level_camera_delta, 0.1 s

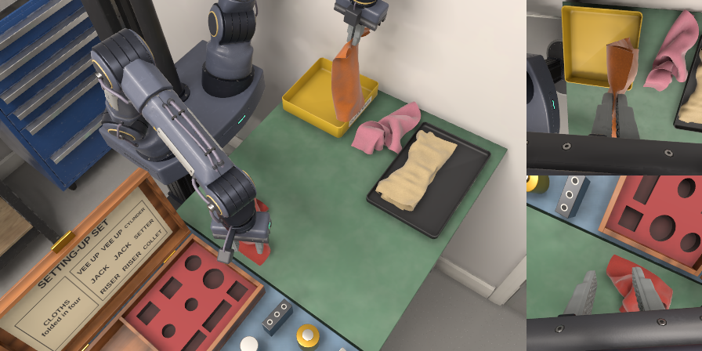R -129 919 432, 0 100 0, -99 0 15, 42. L 138 794 913, -11 99 9, 78 14 -62, 4. Camera 1091, -9 83 55, 99 10 0

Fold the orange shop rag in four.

R500500500500500500500 L493505507500500500496
